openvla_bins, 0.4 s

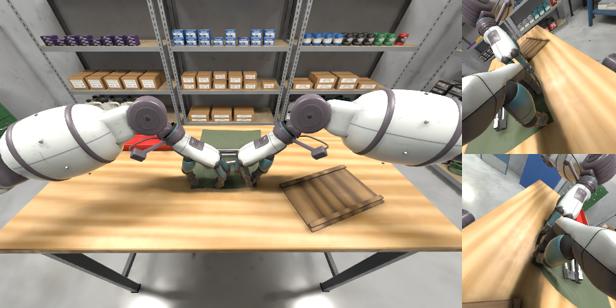R 65 82 511, 0 74 67, -100 0 0, 0, tips 17 56 152, 30 63 155, 5 67 156. L -77 86 516, 0 74 68, -100 0 0, 54, tips 21 -20 153, 30 -95 154, 6 -94 154. Base. Head 0 42. Camera 430, 0 -74 -67

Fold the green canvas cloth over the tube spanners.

128 128 128 128 128 128 1 128 128 128 128 128 128 128 128 128 132 128 128 128 128 128 59 128 120 128 128 133 128 128 134 128 128 128 128 128 128
